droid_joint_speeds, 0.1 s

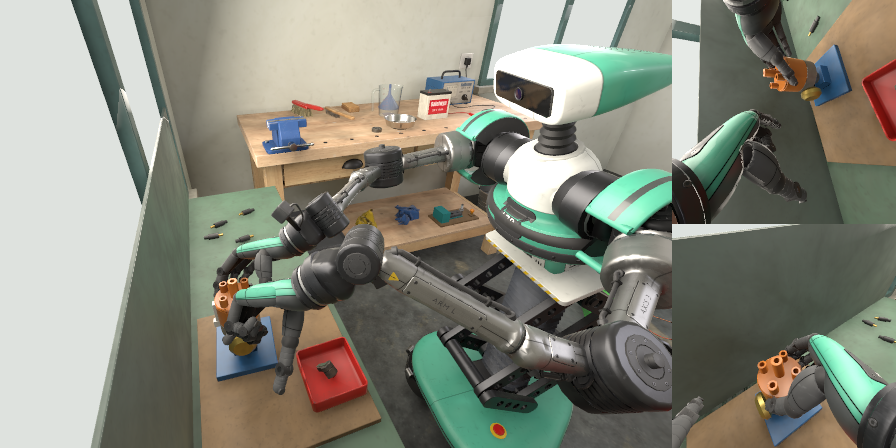R joints 99 4 -78 60 31 -72 122, 762 55 144, 49 45 -75, 68 -74 0, 66, tips 16 5 124, 21 85 125, 4 86 125, -12 81 122, -27 81 110. L joints 90 37 -53 78 57 -67 -39, 742 214 178, 50 38 -78, -53 84 6, 71, tips 15 12 123, 15 -106 123, 6 -43 74, -10 -40 66, -22 -39 59. Torso joints 143. Base. Camera 714 531 587, -23 -81 -54, -96 27 0

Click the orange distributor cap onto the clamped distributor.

[0.02, 0.02, 0.02, 0.01, 0.01, -0.01, -0.02, 0.31, 0.000, 0.000, 0.000, 0.000, 0.000, 0.000, 0.000, 0.000, 0.000, 0.000, 0.000, 0.000, 0.000, 0.020, 0.000, 0.00, 0.00, 0.00, 0.01, 0.00, 0.00, 0.00, 0.26, 0.000, 0.000, 0.000, 0.000, 0.000, 0.000, 0.000, 0.000, 0.000, 0.000, 0.000, 0.000, 0.000, 0.000, 0.000, 0.000, 0.000, 0.000, 0.00]
